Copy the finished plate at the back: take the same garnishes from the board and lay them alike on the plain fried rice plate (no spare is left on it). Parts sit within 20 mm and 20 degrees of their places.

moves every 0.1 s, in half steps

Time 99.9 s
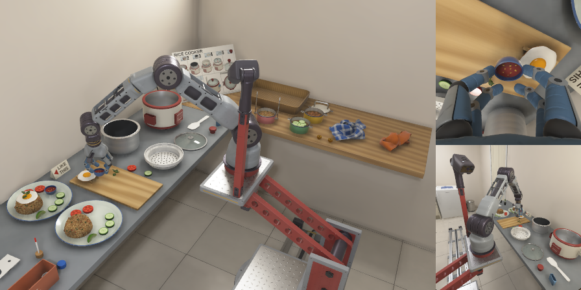C533 R381774620501598519400500503044t518471646i518531647m482518644r482482644e457658624

R519500385514468502500
R520500387514466502500
R520502387514466502500
R519504389514468502500
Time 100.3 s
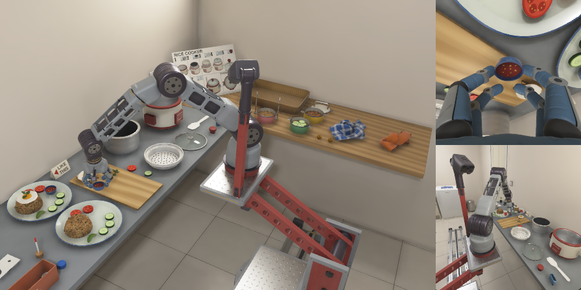C533 R385775596494595529402500479044t518471646i518531647m482518644r482482644e461659609

R519506393514470503500
R518508402511474504500
R516514414507480503500
R512518427504488501500
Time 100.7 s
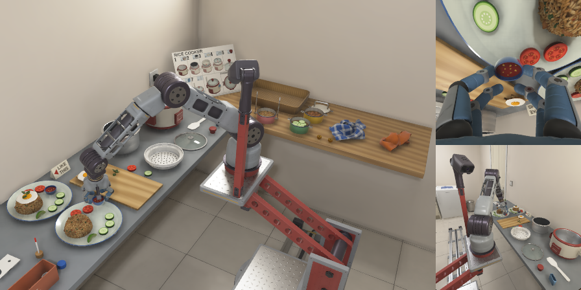C533 R388776578486593534407500463044t518471646i518531647m482518644r482482644e464663595

R508524449502494501500
R506530470
R503526488
R501520496
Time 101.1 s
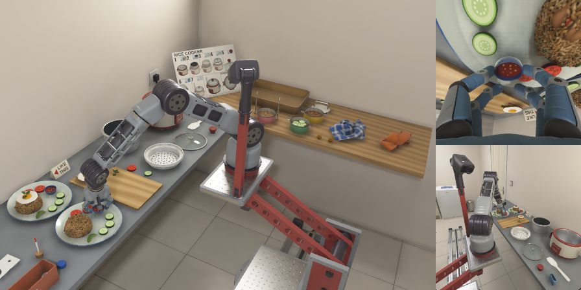C533 R389782571485593535408500461044t518471646i518531647m482518644r482482644e463667590

R500510500
hold
hold
R500504500t500506499i500491498
R500506500t500502500i500497500
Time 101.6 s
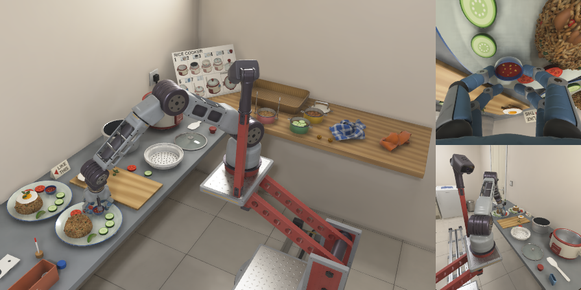C533 R389783571485593535408500461044t518471647i518531647m482518644r482482644e463668590

Rt500499500i500501500
R500498500m500501500r500499500
R500496500t500499500i500501500m500502500r500498500
R500490500i500501500
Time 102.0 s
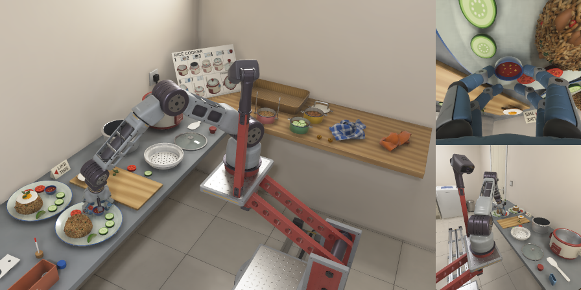C533 R389783571485593535408500461048t518469647i518533647m482519644r482482644e463668590

R500480500t500497500i500503500m500504500r500496500
R499470504t500494499i500506499m500510501r500490501
R493462519498498499500t500491500i500509500m500517502r500483502
R482460538496494499500t500490500i500510500m500519502r500481502
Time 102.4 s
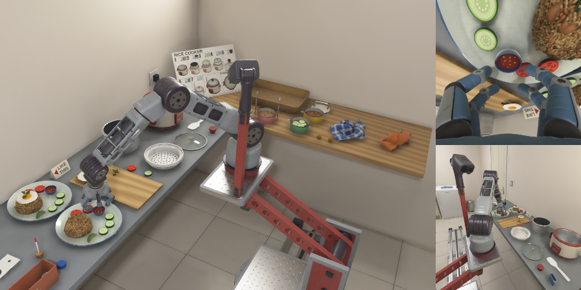C533 R389778572485593534408500460059t518463646i518538647m482528645r482472645e464665592

R469468565489486496500t500489500i500511500m500517501r500482501
R459478585484478491500t500489500i500511500m500515501r500485501
R455488596481474488500r500490500
R455494594481474488500t500497500i500504500m500506500r500494500
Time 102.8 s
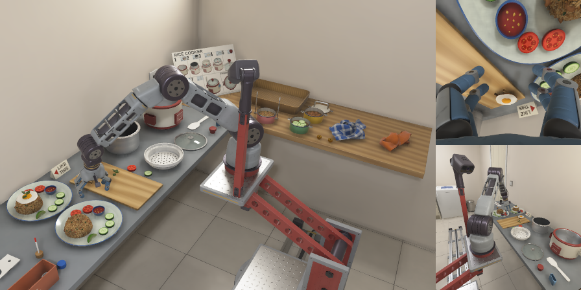C533 R382773586486596525413500450082t518451647i518549647m482546647r482454647e462659605

R455498596481474488500i500500499
R455500596481474488500i500499500
R455506596482474486500
R456510592484474487500
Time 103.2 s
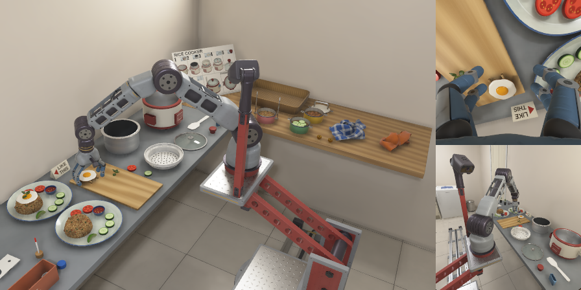C533 R372773608493600507425500433085t518450647i518551647m482550647r482450646e456661620

R461518581487478488500
R467520565491486490500
R479524541496492494500
R491520522
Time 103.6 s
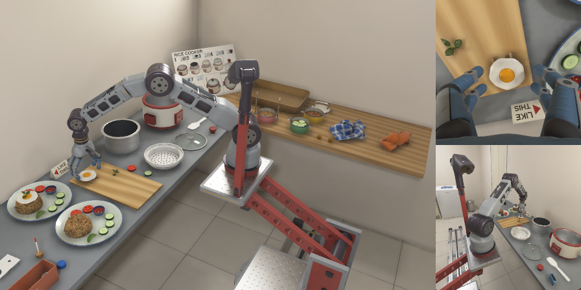C533 R365777622500600500433500425085t518450647i518551647m482550647r482450646e448669629

R497512507
R499504504
hold
R500500500
R500502500
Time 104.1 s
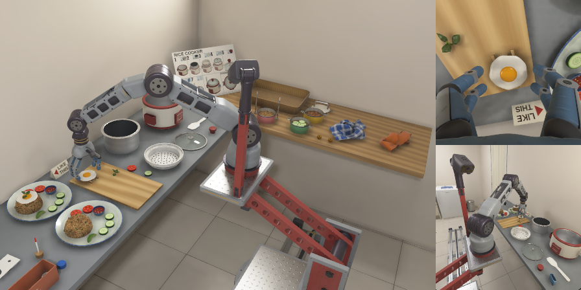C533 R365779623500600500434500425085t518450647i518551647m482550647r482450646e448670630

R497510503
R494518504
R494524504
R497524501
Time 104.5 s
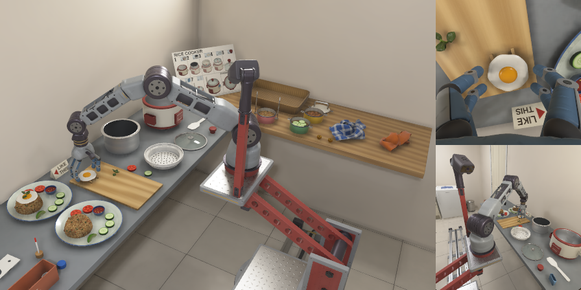C533 R364782623500600500434500425085t518450647i518551647m482550647r482450646e446672630

R500518500
R500510500
hold
hold
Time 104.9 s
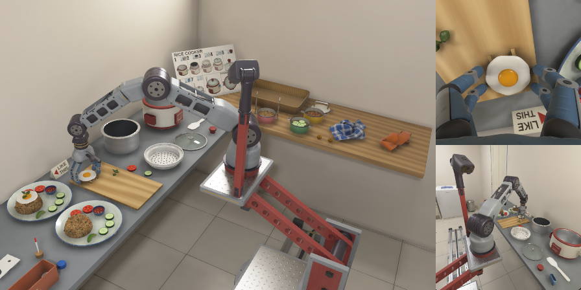C533 R364784623500600500434500425085t518450647i518551647m482550647r482450646e446673630

hold
Rt500504500i500497500m500496500r500504500
Rt500507500i500493500m500493500r500507500
Rt500510500i500490500m500490500r500510500
Rt500509500i500489500m500489500r500511500
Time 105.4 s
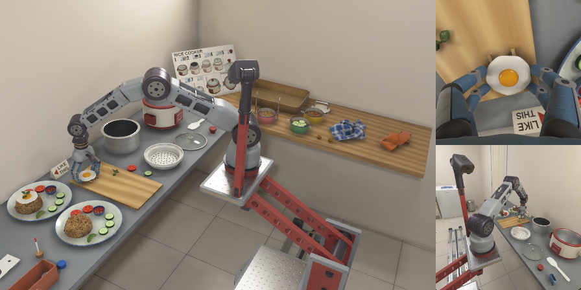C533 R364784623500600500434500425071t518457647i518544647m482542646r482458646e446673630

Rt500497500i500499500m500494500r500506500
Rt500498500i500495500
Rm500499500r500501500
Rm500498500r500502500
hold
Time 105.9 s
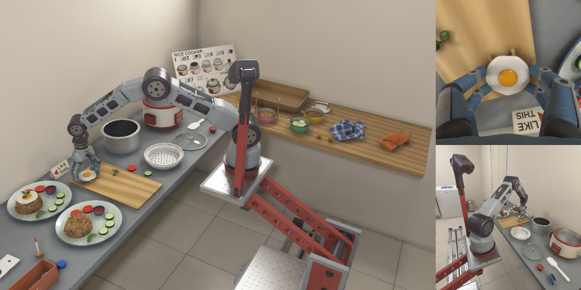C533 R364784623500600500434500425071t518455647i518542647m482539647r482460647e446673630

hold
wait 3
R501488498
R501474496
R501458487
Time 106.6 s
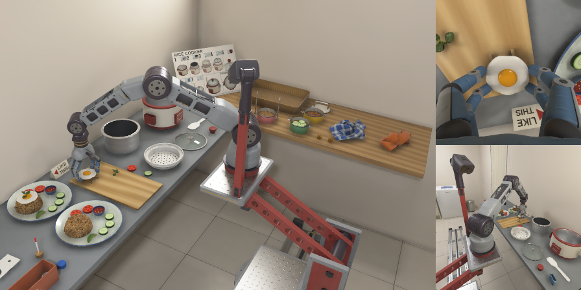C533 R364781623500600500434500425070t518455647i518541647m482539647r482460647e446672630

R502448473
R510446444
R513452419t500504499i500494499m500495499r500506499
R516466401
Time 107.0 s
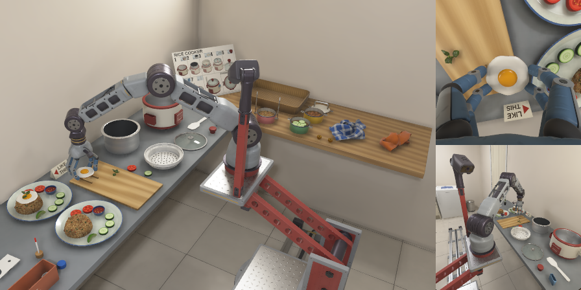C533 R366771610500600500434500425068t518456646i518541647m482538646r482461646e450667625

R517478395t500504500
R519488389r500505500
R517494388m500497500
R516498390t500502500
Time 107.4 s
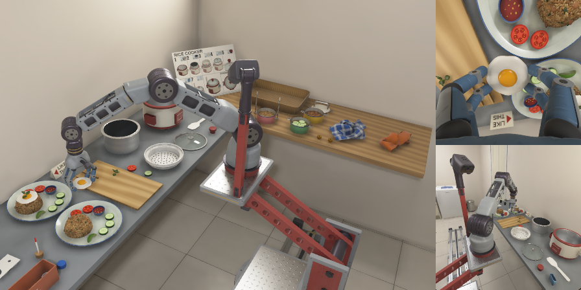C533 R370768587500600500434500425067t518457647i518540646m482537646r482462646e453667613

R516500390
R518502391
R518504391i500495500
R516506396
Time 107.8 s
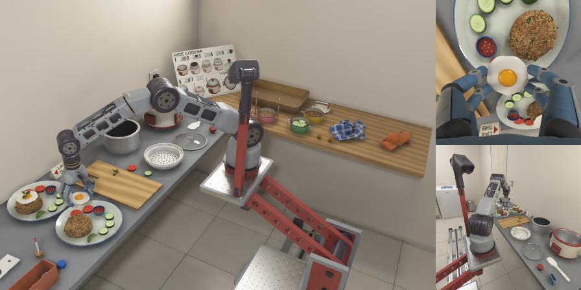C533 R373768564500600500434500425066t518457647i518540647m482537646r482462647e454671601

R514510402
R512512416
R511516429t500502500
R507524451
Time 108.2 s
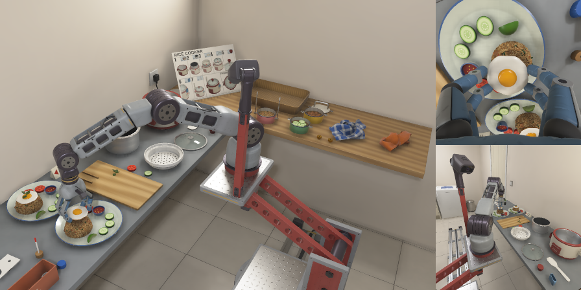C533 R376772547500600500434500425066t518457647i518539647m482536646r482462647e455678592

R505530472
R502526490
R500520496
R498510499
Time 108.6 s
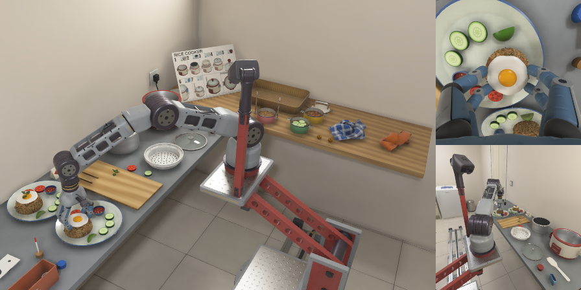C533 R376777544500600500434500425066t518457647i518539647m482536646r482462647e454682589

R500504500
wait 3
Ri500497500
Rt500497501i500502501m500504501r500498501
Rt500488503i500513503m500516504r500487503
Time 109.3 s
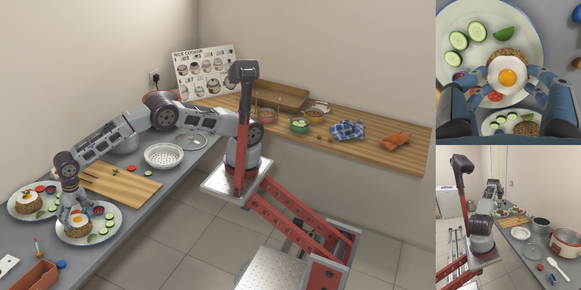C533 R376777544500600500434500425069t518455647i518541647m482538647r482461647e454682589

Rt500477502i500527502m500525503r500472502
Rt500474499i500529499m500532499r500470499
Ri500519498r500481498
Rt500491498i500511498m500513497r500488498
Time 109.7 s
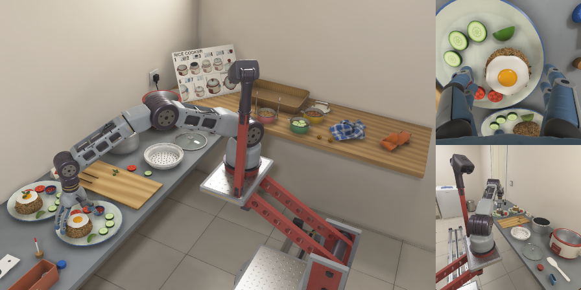C533 R376777544500600500434500425126t518428648i518570648m482571648r482431648e454682589

Rt500497499i500505499r500494499
Ri500502499r500497499
R500498500t500505499i500499499m500499499r500501499
R500486500t500508500i500495500m500495500r500505500
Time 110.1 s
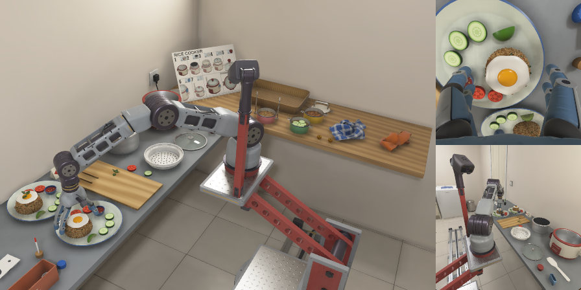C533 R376777544500600500434500425126t518427647i518573647m482573647r482427647e454682589

R500474504t500510500i500492500m500492500r500508500
R505464526500504500500t500510500i500490500m500490500r500510500
R509464551500508500500t500508499i500490499m500490499r500510499
R515470571500516500500t500506499i500490499m500490499r500510499
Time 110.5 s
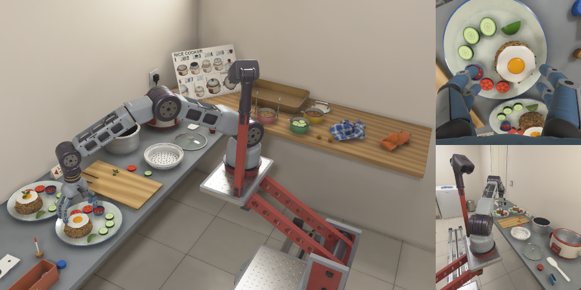C533 R378770552499600500431500428102t518442646i518560647m482560647r482440647e456675593

R517480580500524500500t500504500i500490500m500490500r500510500
R518488585500530500500t500505500i500490500m500490500r500510500
R518492585501532498500t500506500i500489500m500489500r500511500
R516496584501532498500t500507500i500489496m500488496r500512496
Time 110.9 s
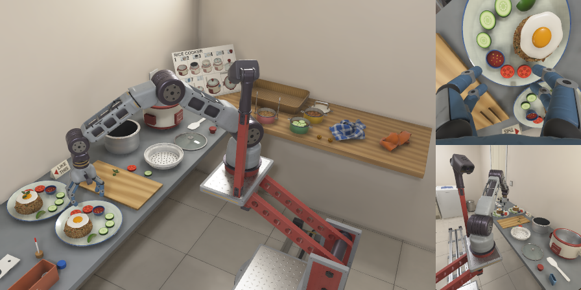C533 R381767569500600500417500445083t518448646i518547647m482547646r482453646e459664602

R515498586500530500500t500508500i500489491m500488491r500512491
R517500587500530500500t500508498i500489487m500489487r500511487
R518500585501532498500t500508495i500490488m500490488r500510488
R516500584501532498500t500508492i500490493m500491493r500509493
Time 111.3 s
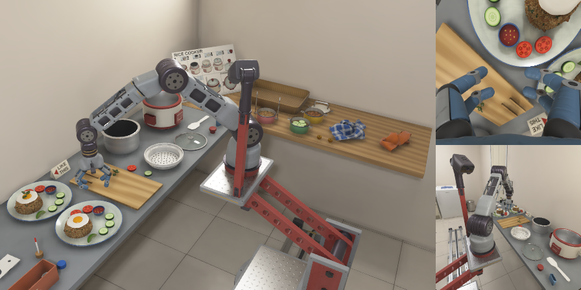C533 R385767587500600500406500465057t518459643i518532633m482531632r482468632e462656612

R516500584500532500500t500509489i500491497m500491497r500509497
R518500585502530501500t500509489i500497499m500497499r500503499
R518500585502530501500t500509492i500497499m500496499r500504499
R516504584501532498500t500508497i500497500
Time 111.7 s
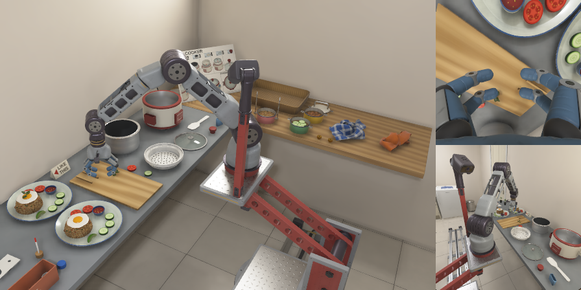C533 R388767605499600500401499487039t518471631i518526631m482525631r482475630e465651621

R518508585501532498500t500507500m500498500r500502500
R516516584500530500500t500496503i500496499m500496499r500503499
R516520582500530500500t500502499i500500499m500499500r500501500
R514532577500530500500t500502499
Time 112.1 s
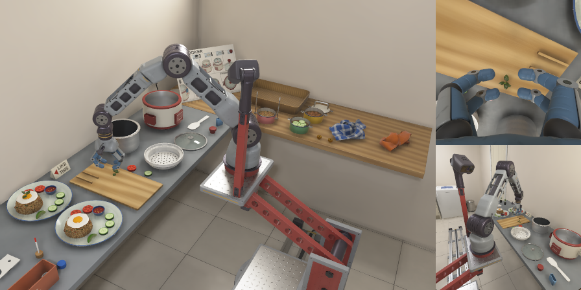C533 R392771623500600499400500510034t518474631i518523630m482523630r482477630e466648629

R515542571502526501500
R511548554502516501500
R505544535500508500500
R503536519501504498500
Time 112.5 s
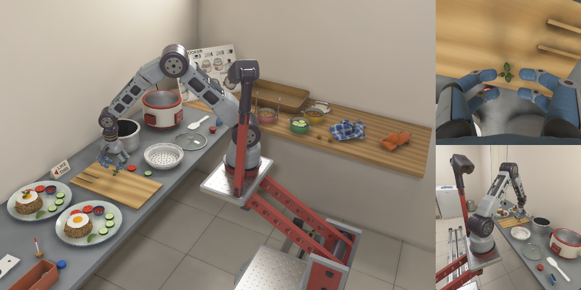C533 R394780633500600499402500520032t518476631i518524630m482523630r482477630e463651635

R501526507
R499514502
hold
R500500500
hold
R500502500
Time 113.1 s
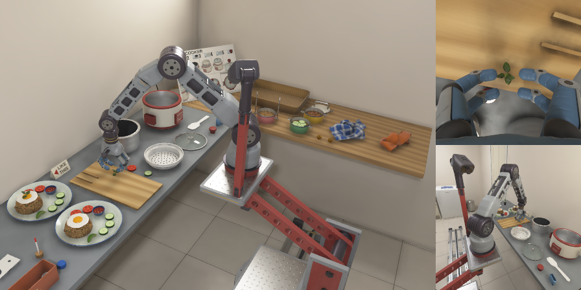C533 R394783633500600500402500521033t518476631i518524630m482523630r482477630e461653635

R501512498
R499522497
R499528497
R500526500
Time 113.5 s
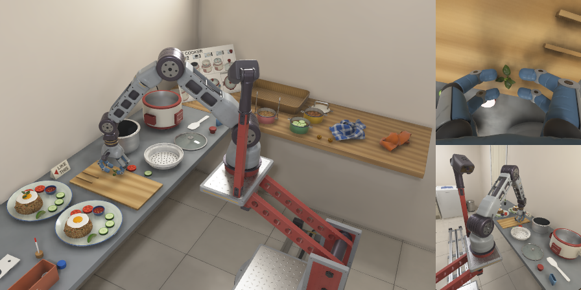C533 R394786633500600500402500521033t518476631i518524630m482523630r482477630e459655635

R500520500
R500514500
hold
hold
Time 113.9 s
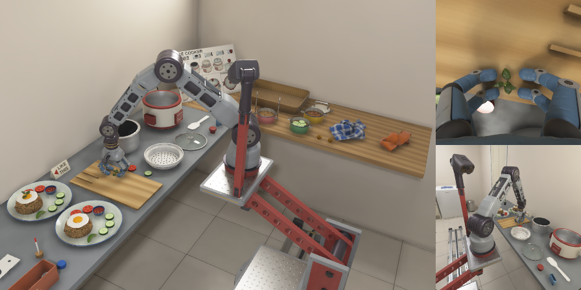C533 R394789633500600500402500521032t518476631i518524630m482523630r482477630e458656635

hold
Rt500503500i500497500m500497500r500503500
R500502500t500505500i500496500m500495500r500505500
Ri500496500
Rt500503500i500496500m500496500r500504500
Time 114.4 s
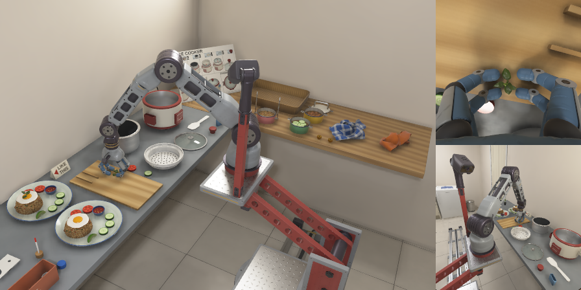C533 R394790633500600500402500521024t518480630i518520630m482519630r482481630e458656635

Rt500502500i500496500m500496500r500504500
Rt500503500i500496500m500496500r500504500
Rt500503500i500496500m500496500r500504500
R500502500t500503501i500496501m500496501r500504501
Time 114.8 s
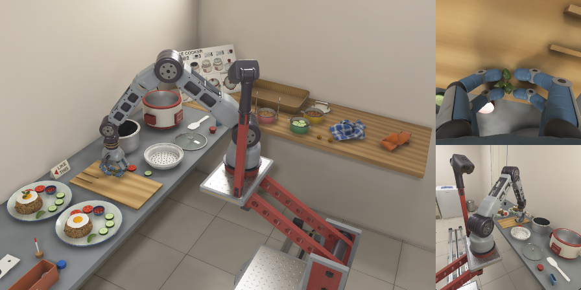C533 R394790633500600500402500521016t518484630i518516630m482514630r482485630e458656635

Rt500503501i500496501m500496501r500504501
Rt500504500i500496500m500496500r500504500
Rt500504500i500495500m500495500r500505500
Rt500504500i500495500m500500499r500500499
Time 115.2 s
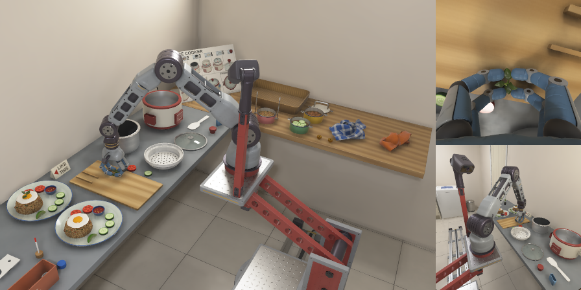C533 R394789633500600500402500521009t518487631i518512631m482511631r482489631e458656635

Rt500500499i500499499m500498499r500502499
hold
hold
R500502500
hold
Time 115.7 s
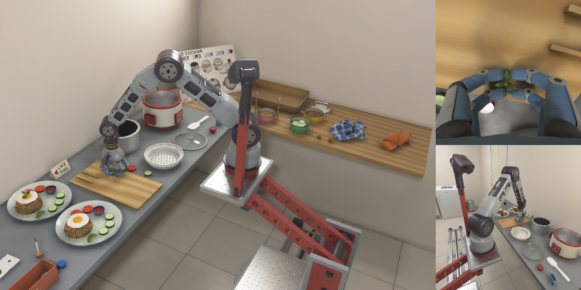C533 R394790633500600500402500521010t518486630i518512630m482511630r482489630e458656635

hold
R500488500
R501474498
R499454493
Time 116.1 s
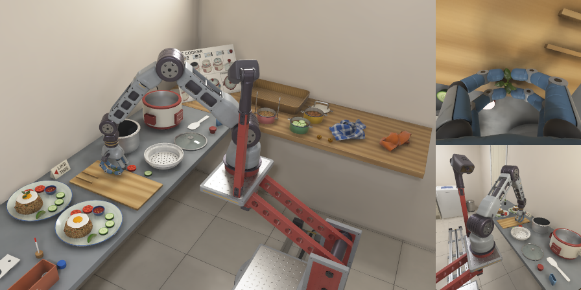C533 R394786633500600500402500521010t518486630i518512630m482511630r482489630e459655635

R497442481
R492432456
R487434430
R482446411
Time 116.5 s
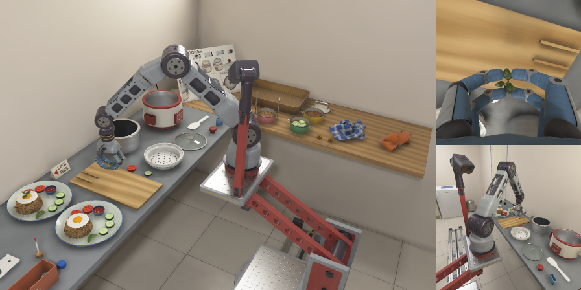C533 R392772622500600500402500521010t518486630i518512630m482511630r482489630e464650631

R480462399
R479478392m500499500
R478488390
R478496390
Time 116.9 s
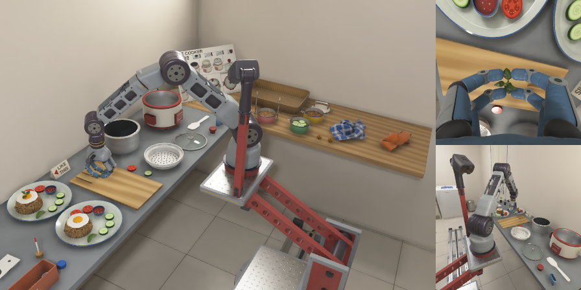C533 R387768599500600501402500521010t518486630i518512630m482511631r482489631e464652620

R478498390
R478500390
R478500390
R478502388
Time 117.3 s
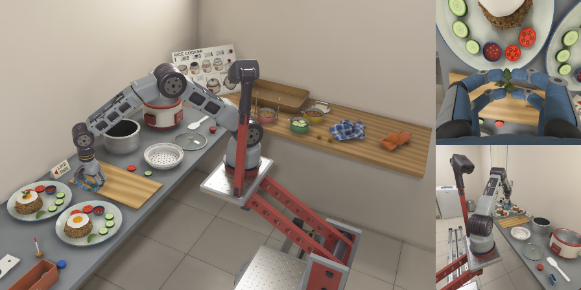C533 R383768576500600501402500521010t518486630i518512630m482511631r482489631e461659608

R478504390
R480506395m500498499
R481508402
R483512413
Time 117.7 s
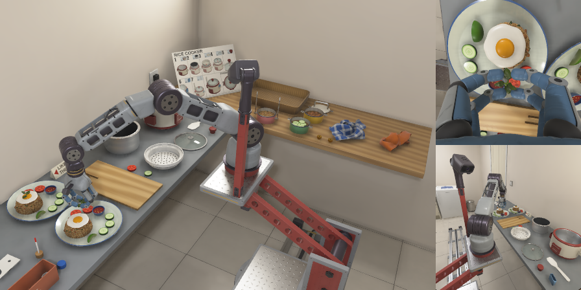C533 R378769554500600501402500521010t518486630i518512630m482511630r482489631e457671596

R485518429
R490524451
R492530471
R496528488
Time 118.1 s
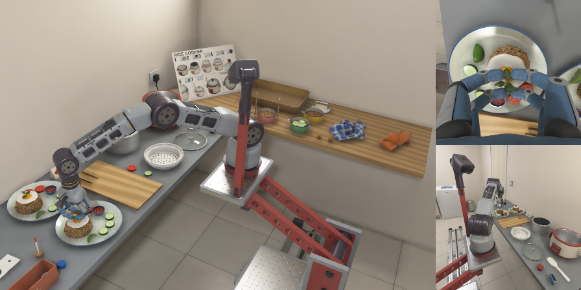C533 R376775545500600501402500521010t518486630i518512630m482511630r482489631e454681590

R499522497
R500510500
hold
hold
Rm500499499r500501499
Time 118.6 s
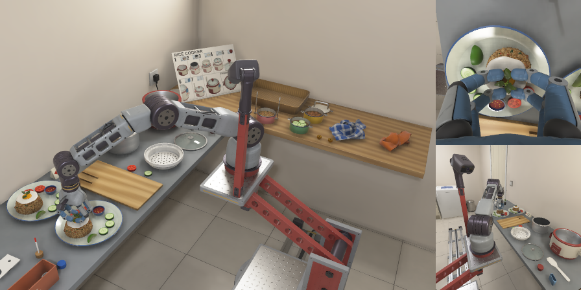C533 R376777545500600500402500521010t518486630i518512630m482511630r482489631e454682589

Rm500499500
Rt500499500i500501500m500501500r500499500
hold
Rt500499500i500501500m500501500r500499500
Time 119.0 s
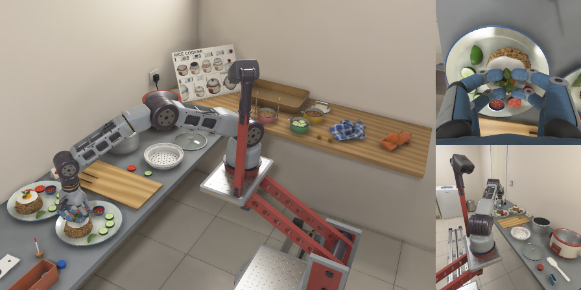C533 R376777545500600500402500521011t518485630i518513630m482512630r482488631e454682589

Rt500498500i500502500m500502500r500498500
Rt500496500i500504500m500506500r500495500
Rt500493500i500508500m500509500r500492500
Rt500491500i500510500m500511500r500489500
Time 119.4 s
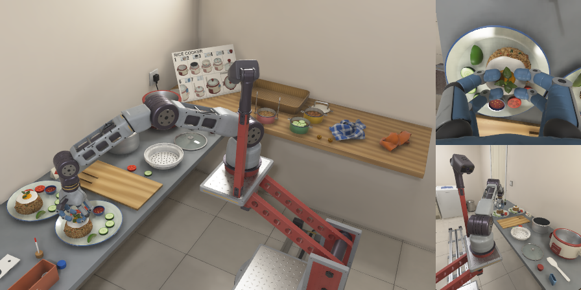C533 R376777545500600500402500521023t518480630i518518630m482519630r482482631e454682589

Ri500508500
Rt500497500
hold
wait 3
R500496500
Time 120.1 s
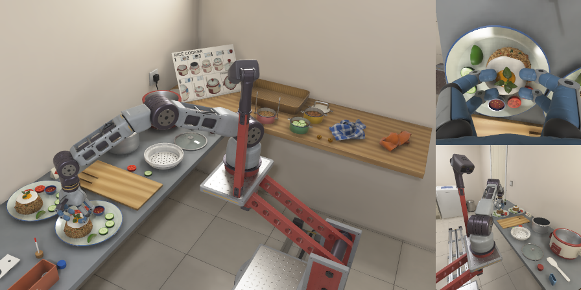C533 R376777545500600500402500521034t518475630i518525630m482525631r482475631e454682589

R500492500
R500482500
R500472500
R503450499
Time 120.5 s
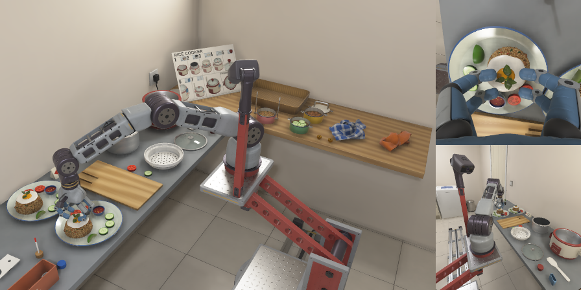C533 R376773545500600500402500521034t518475630i518525630m482525631r482475631e455681590

R508432497
R524418488
R543416479
R565430468
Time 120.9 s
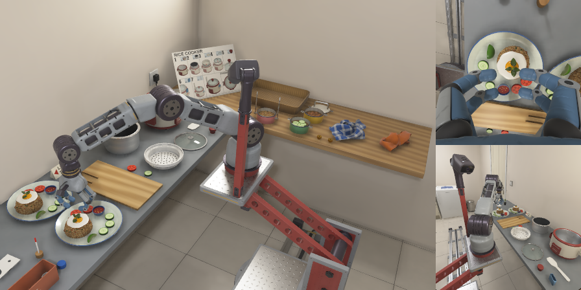C533 R381757542500600500402500521034t518475630i518525630m482525631r482475631e460671590

R581452459
R592476453
R595490452
R587498455
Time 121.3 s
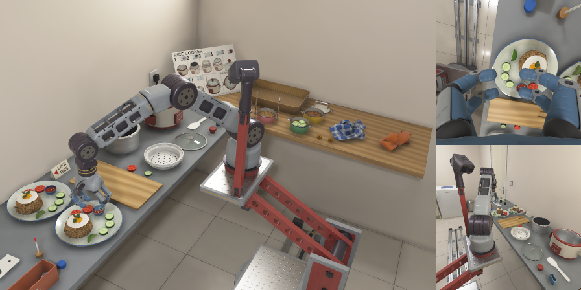C533 R399751533499600500402499521034t518475630i518525630m482525631r482475631e472659588

R573500463
R554502472
R535500482
R516500492
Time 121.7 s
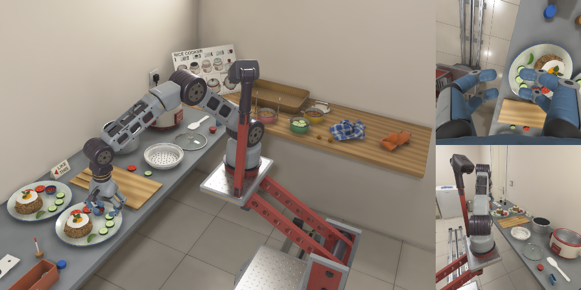C533 R412751527499600500402499521034t518475630i518525630m482525631r482475631e479655586

hold
hold
hold
hold
